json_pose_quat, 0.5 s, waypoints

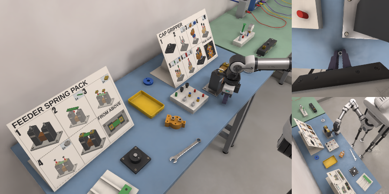R 584 -204 893, 0 1 -100, 26 -97 0, 12. Base. Camera 305 697 1736, 48 -53 -69, -74 -67 0
{"arm": {"position": [0.584, -0.204, 0.893], "rotation": [0.003, -0.991, -0.131, -0.001], "gripper": 0.012}, "base": [0.000, 0.000, 0.000]}

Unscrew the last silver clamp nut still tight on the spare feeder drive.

{"arm": {"position": [0.584, -0.204, 0.900], "rotation": [0.002, -0.991, -0.132, -0.001], "gripper": 0.025}}
